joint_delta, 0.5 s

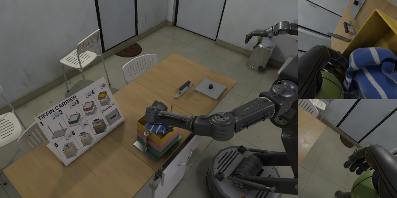R joints 72 97 -67 130 63 -53 43, 423 -378 268, 22 -1 -98, 98 1 22, 48, tips 15 15 124, 21 78 125, 4 79 125, -13 79 122, -28 81 109. L joints 88 76 -104 61 151 -69 -123, 484 497 160, 42 -9 -90, -12 98 -15, 44, tips 15 -17 124, 21 -76 126, 4 -76 125, -13 -77 122, -28 -78 109. Torso joints 400. Base. Camera -43 1105 1058, 50 -52 -69, -71 -71 1

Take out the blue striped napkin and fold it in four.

R500500500500500500500501t500499500i500501500m500500500r500500500l500500500 L496500501501501503498490t500494500i500506500m500505500r500506500l500506500 B500500500
